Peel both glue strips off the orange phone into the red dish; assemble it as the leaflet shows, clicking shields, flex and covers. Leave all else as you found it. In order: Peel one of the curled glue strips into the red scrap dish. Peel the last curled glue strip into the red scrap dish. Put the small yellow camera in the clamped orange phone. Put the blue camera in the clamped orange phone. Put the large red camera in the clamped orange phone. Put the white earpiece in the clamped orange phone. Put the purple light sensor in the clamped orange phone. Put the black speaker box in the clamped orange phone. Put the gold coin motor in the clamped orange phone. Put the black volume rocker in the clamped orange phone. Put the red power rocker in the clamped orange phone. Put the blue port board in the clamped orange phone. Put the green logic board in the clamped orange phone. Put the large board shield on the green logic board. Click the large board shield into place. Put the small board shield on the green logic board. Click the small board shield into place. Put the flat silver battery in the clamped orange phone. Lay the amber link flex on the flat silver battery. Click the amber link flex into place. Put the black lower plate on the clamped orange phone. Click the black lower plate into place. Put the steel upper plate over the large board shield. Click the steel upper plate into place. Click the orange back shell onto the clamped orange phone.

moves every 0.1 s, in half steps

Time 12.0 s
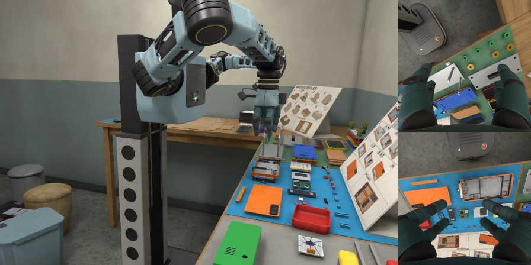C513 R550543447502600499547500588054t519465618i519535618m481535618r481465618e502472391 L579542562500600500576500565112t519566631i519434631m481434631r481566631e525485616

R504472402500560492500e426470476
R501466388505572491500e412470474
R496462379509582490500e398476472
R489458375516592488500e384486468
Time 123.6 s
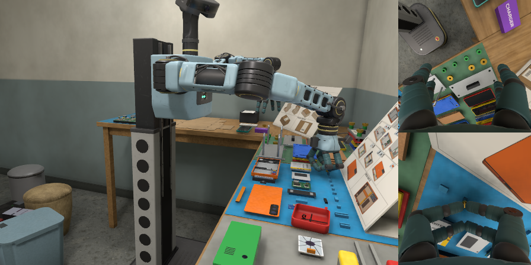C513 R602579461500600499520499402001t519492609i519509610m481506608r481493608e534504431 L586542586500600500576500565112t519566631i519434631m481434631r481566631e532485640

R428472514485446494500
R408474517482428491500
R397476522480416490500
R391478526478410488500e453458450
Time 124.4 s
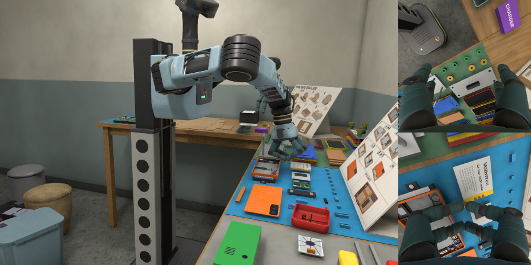C513 R575572469521597488582476448001t519492609i519509610m481506608r481493608e523491417 L586542586500600500576500565112t519566631i519434631m481434631r481566631e532485640

R455510537494454490500
R469514531498470493500
R480514521
hold
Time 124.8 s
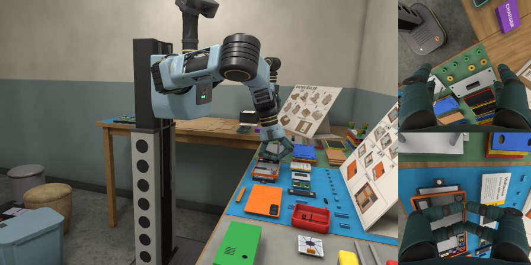C513 R569574475528596490590471467001t519492609i519509610m481506608r481493608e522491417 L586542586500600500576500565112t519566631i519434631m481434631r481566631e532485640

R495504503500498500500
hold
hold
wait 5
R498504501
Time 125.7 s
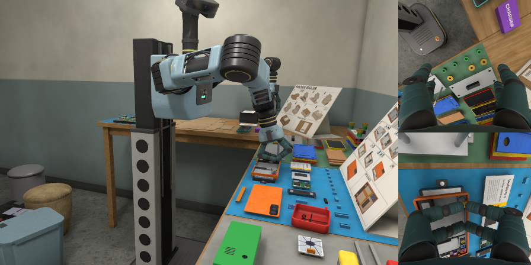C513 R569575475528596490590471467001t519492609i519509610m481506608r481493608e523492418 L586542586500600500576500565112t519566631i519434631m481434631r481566631e532485640

R498508501t500503499i500493494
R498512501
R498512501
R498510501
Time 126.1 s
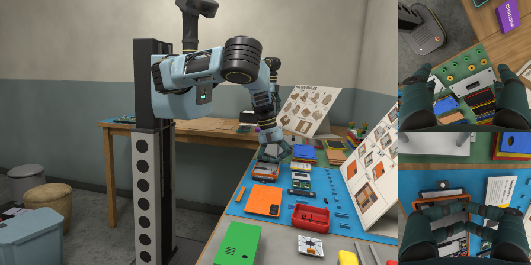C513 R568577476527596490590471467001t519491611i519508609m481506608r481493608e523492418 L586542586500600500576500565112t519566631i519434631m481434631r481566631e532485640

Rt500503498i500496497m500498499r500502499
R498502499t500501499i500499500m500499500r500501500
Rt500499500i500502501m500501500r500499500
Rt500497500i500504501m500503500r500497500
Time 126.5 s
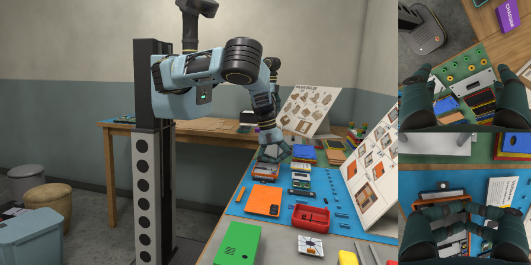C513 R568577476528596490590471467002t519490611i519508609m481507609r481493609e524493418 L586542586500600500576500565112t519566631i519434631m481434631r481566631e532485640

Rt500495499i500505500m500504499r500496499
Rt500496500i500503500
Rt500498500m500503500r500498500
Rt500500499r500498501
Rt500501499m500502501
R496496499
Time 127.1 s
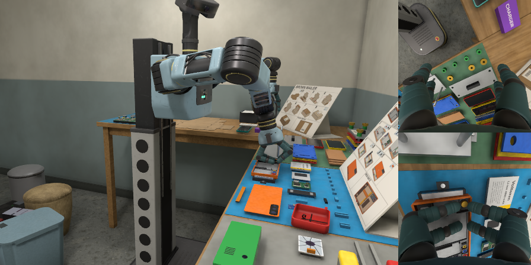C513 R568577476528596490590471467009t519487610i519512609m481511608r481489608e524493418 L586542586500600500576500565112t519566631i519434631m481434631r481566631e532485640

R496490499
R494486500
R494482500
R494482500
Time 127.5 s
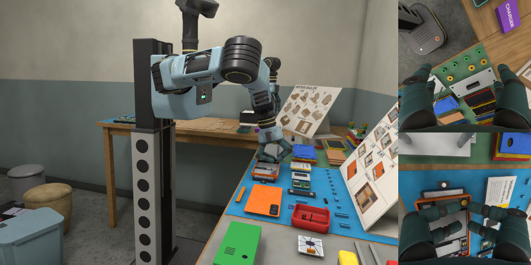C513 R568576476528596490590471467009t519487610i519512609m481512609r481488609e523492418 L586542586500600500576500565112t519566631i519434631m481434631r481566631e532485640

R494484500
R494488500
hold
hold
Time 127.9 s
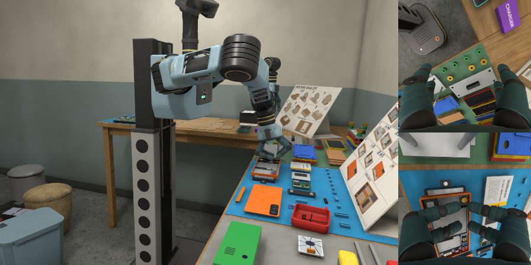C513 R567574476528596490590471467009t519487610i519512609m481512609r481488609e523491417 L586542586500600500576500565112t519566631i519434631m481434631r481566631e532485640

hold
hold
R499494487500494500500t500493499i500508500m500508500r500492500
R503490472501488502500
R510490447501470504500
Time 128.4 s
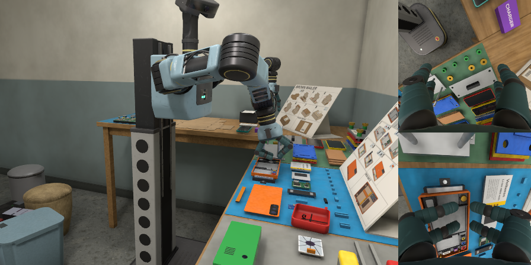C513 R568573475528596491590471469016t519484609i519515609m481516609r481484609e521491416 L586542586500600500576500565112t519566631i519434631m481434631r481566631e532485640

R517494424502452509500t500498500r500497500e442494453
R525500401501430513500
R530502384500416515500
R535504373500406516500
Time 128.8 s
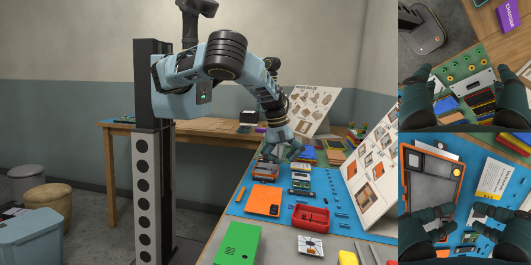C513 R571572464524597498597476494023t519480609i519520609m481520609r481480609e511491408 L586542586500600500576500565112t519566631i519434631m481434631r481566631e532485640

R536504369498402516500
R538504367493400517500
R538504369492400514500
R537506371488402513500e515514506
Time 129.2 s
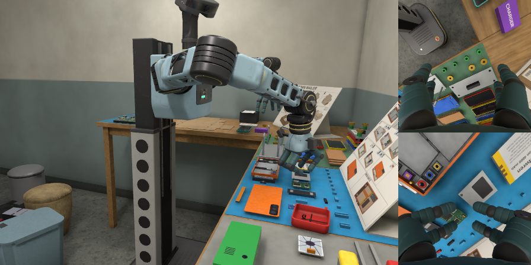C513 R577573441511599507585486550024t519480609i519520609m481520609r481480609e506494405 L586542586500600500576500565112t519566631i519434631m481434631r481566631e532485640

R534506375489404511500e524514511
R531506386487412511500e531510517
R528506398485420508500
R523506415486432505500
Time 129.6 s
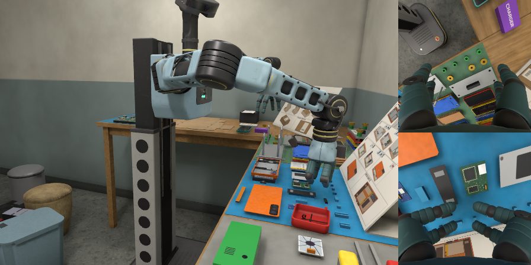C513 R583575422502600505552494585024t519480609i519520609m481520609r481480609e510496406 L586542586500600500576500565112t519566631i519434631m481434631r481566631e532485640

R519506431489444503500
R514508448491462502500
R510512463
R506508477
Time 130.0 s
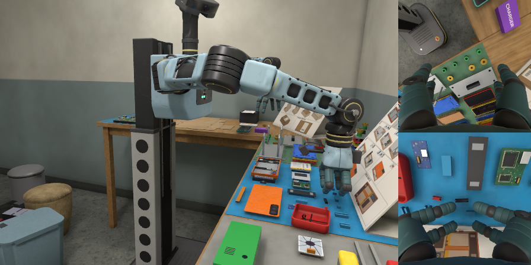C513 R586576412500600501530499596024t519480609i519520609m481520609r481480609e513498408 L586542586500600500576500565112t519566631i519434631m481434631r481566631e532485640

hold
hold
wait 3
R498500501
hold
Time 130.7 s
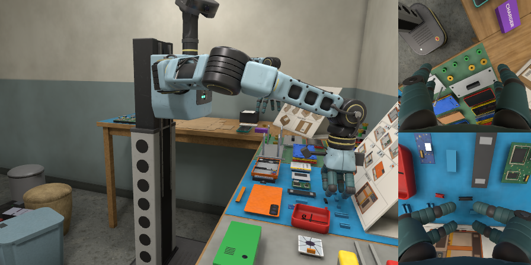C513 R586577410500600500528500596024t519480609i519520609m481520609r481480609e513499408 L586542586500600500576500565112t519566631i519434631m481434631r481566631e532485640

hold
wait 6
R499508502500498500500
R501518502
R501526504500496500500
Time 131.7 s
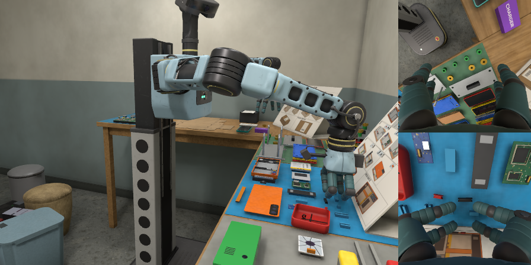C513 R587578411500600500527500596024t519480609i519520609m481520609r481480609e513500408 L586542586500600500576500565112t519566631i519434631m481434631r481566631e532485640

R499526502
R498520501
hold
hold
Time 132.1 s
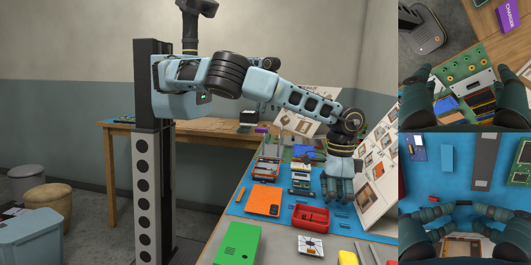C513 R587581411500600500526500597024t519480609i519520609m481519608r481480609e514501409 L586542586500600500576500565112t519566631i519434631m481434631r481566631e532485640

hold
Rt500505500i500495500m500496501r500505500
hold
Rt500505500i500495500r500505500
Rt500505500i500495500m500496501r500505500
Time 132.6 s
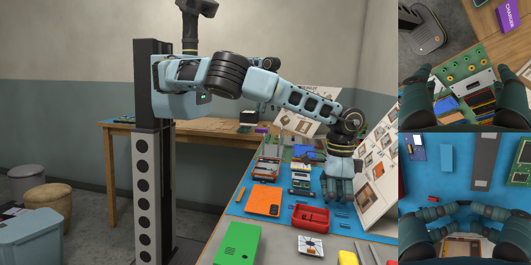C513 R587581411500600500526500597015t519484609i519516609m481516608r481484609e514501409 L586542586500600500576500565112t519566631i519434631m481434631r481566631e532485640

Rt500505500i500495500m500496501r500505500
Rt500505500i500495500m500496501r500505500
Rt500504501i500501500m500496501r500505500
Rt500504501m500495501r500505501
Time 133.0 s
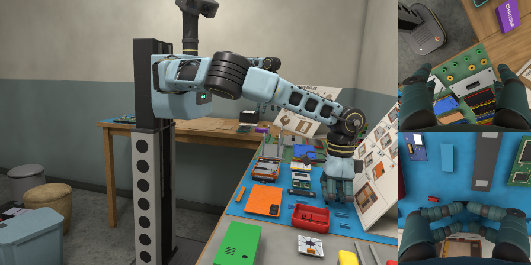C513 R587582411500600500526500597004t519491608i519511609m481512609r481490609e514501409 L586542586500600500576500565112t519566631i519434631m481434631r481566631e532485640

Rt500504501m500495500r500505500
Rm500495500r500504500
Rt500501500i500498499m500499499r500501499
Rt500501498i500494497m500496497r500504497
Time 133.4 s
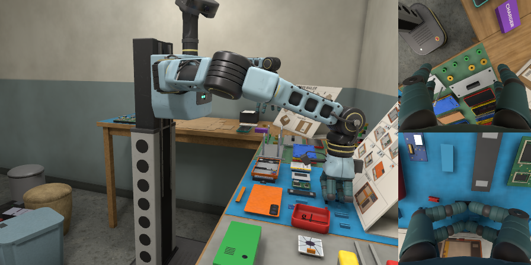C513 R587582411500600500526500597002t519496609i519514609m481508610r481494610e514501409 L586542586500600500576500565112t519566631i519434631m481434631r481566631e532485640

Rt500502499i500493497
Rt500501499i500496498
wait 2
Rt500499500i500499499m500498498r500502498
Rt500493501i500504501m500504500r500495500
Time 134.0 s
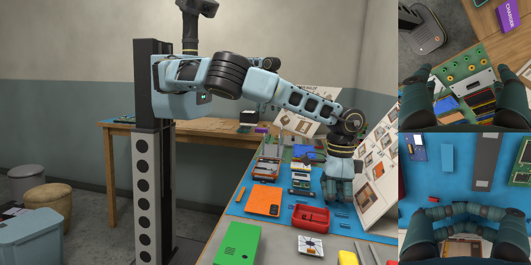C513 R587582411500600500526500597000t519496608i519509608m481507609r481495609e514501409 L586542586500600500576500565112t519566631i519434631m481434631r481566631e532485640

Rt500487501i500509501m500511500r500488500
Rt500486501i500510501m500512500r500486500
Rt500488501m500511501
Rt500492501m500509501
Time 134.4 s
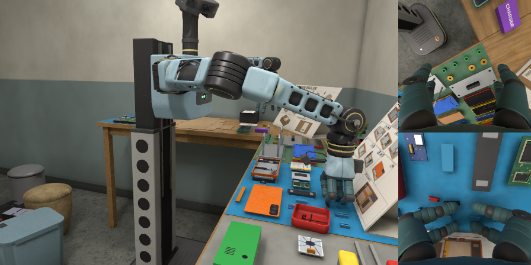C513 R587582411500600500526500597018t519483608i519518609m481516608r481483609e514501409 L586542586500600500576500565112t519566631i519434631m481434631r481566631e532485640

Rt500494501m500507501
hold
R498498501m500504501
R498492501t500500501
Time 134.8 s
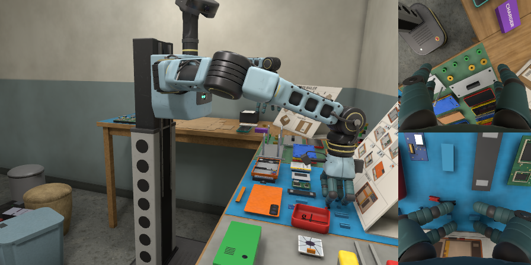C513 R587581411500600500526500596027t519477609i519520609m481522609r481480609e514501409 L586542586500600500576500565112t519566631i519434631m481434631r481566631e532485640

R498486501m500502501
R496480501t500502500m500501501
R498476499t500503499m500498500
R498478499m500497500
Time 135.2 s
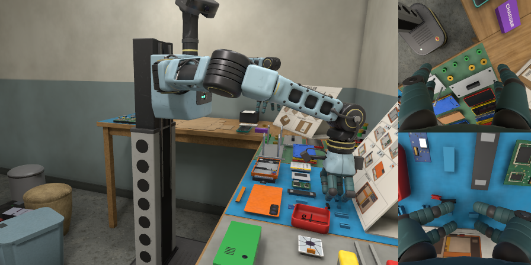C513 R587579411500600500526500597026t519478609i519520609m481523609r481480609e514500409 L586542586500600500576500565112t519566631i519434631m481434631r481566631e532485640

R498482499t500502500
Rm500498500
hold
hold
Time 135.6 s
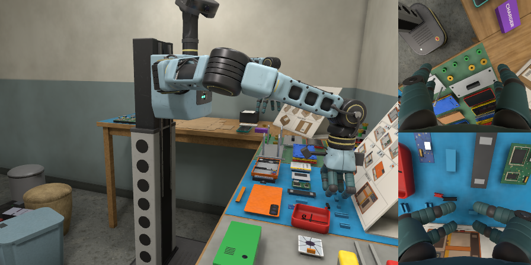C513 R587577411500600500526500597024t519480609i519520609m481520609r481480609e513500408 L586542586500600500576500565112t519566631i519434631m481434631r481566631e532485640

hold
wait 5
R486492496
R472488490e479488486
R453490483e459484476
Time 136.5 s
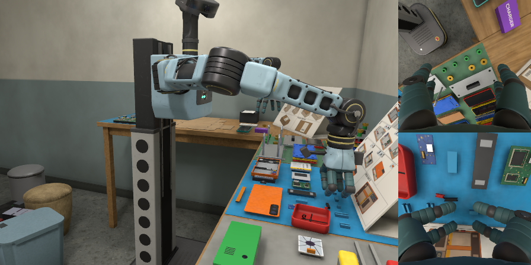C513 R585576410500600500526500597024t519480609i519520609m481520609r481480609e512499407 L586542586500600500576500565112t519566631i519434631m481434631r481566631e532485640

R440500477501502498500
R443510480
R456516486
R475512493
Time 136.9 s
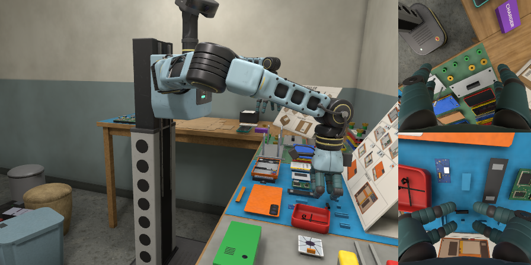C513 R577577407501600500527500596024t519480609i519520609m481520609r481480609e504498403 L586542586500600500576500565112t519566631i519434631m481434631r481566631e532485640

hold
hold
hold
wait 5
R498508499
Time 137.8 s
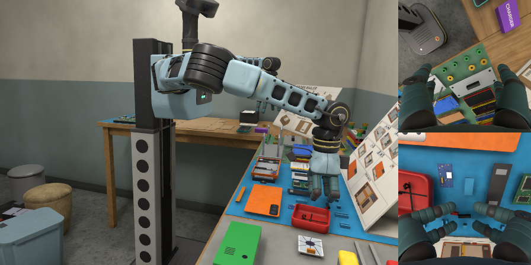C513 R576578407501600500527500596024t519480609i519520609m481520609r481480609e503498403 L586542586500600500576500565112t519566631i519434631m481434631r481566631e532485640

R499516498499498502500
R499522498
R499522498
R498516499
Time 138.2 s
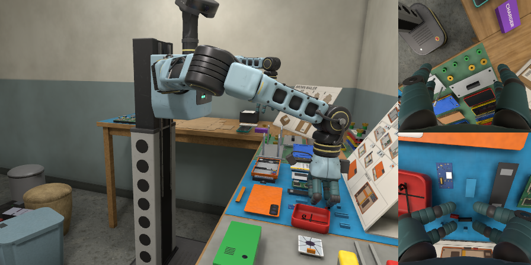C513 R576581406500600500526500597024t519480609i519520609m481520609r481480609e504499403 L586542586500600500576500565112t519566631i519434631m481434631r481566631e532485640

hold
hold
Rr500500501
Rt500505500i500495500m500495500r500504501
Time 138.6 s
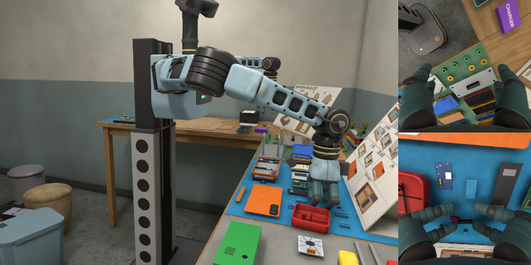C513 R576582406500600500526500597024t519480609i519520609m481520609r481480608e504500403 L586542586500600500576500565112t519566631i519434631m481434631r481566631e532485640

hold
Rt500505500i500495500m500495500r500504501
Rt500505500i500495500m500495500r500504501
Rt500505500i500495500m500499500r500499501
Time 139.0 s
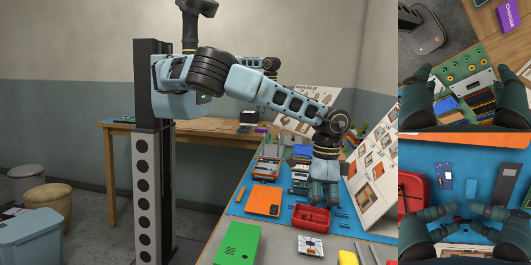C513 R576582406500600500526500597012t519486609i519514609m481516610r481485608e504500403 L586542586500600500576500565112t519566631i519434631m481434631r481566631e532485640

Rt500505500i500495500m500500499
Rt500505500i500495500m500500499
Rt500505500i500495500
Rt500505500i500495500
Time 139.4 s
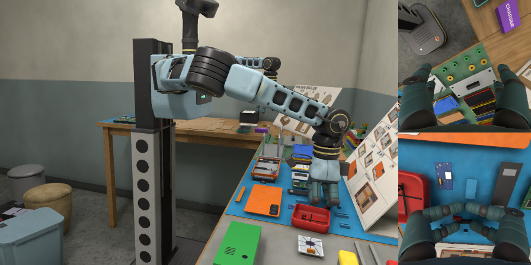C513 R576582406500600500526500597000t519493609i519508609m481516609r481485608e504500403 L586542586500600500576500565112t519566631i519434631m481434631r481566631e532485640

Rt500500499i500500499m500499500r500500501
Rt500500498i500499498m500497498r500502499
Rr500502500
Rt500502499i500497498m500495498r500503499
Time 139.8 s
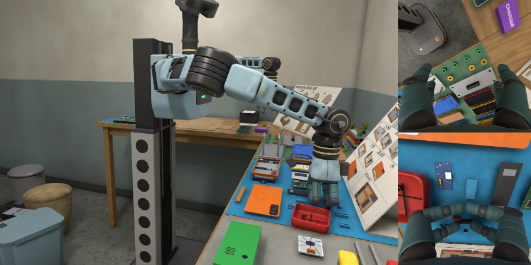C513 R576582406500600500526500597000t519493608i519507608m481516609r481485608e504500403 L586542586500600500576500565112t519566631i519434631m481434631r481566631e532485640

Rt500502499m500495497
Rt500501500i500499500m500497499r500502500
Rm500498499
Rt500501500i500498500
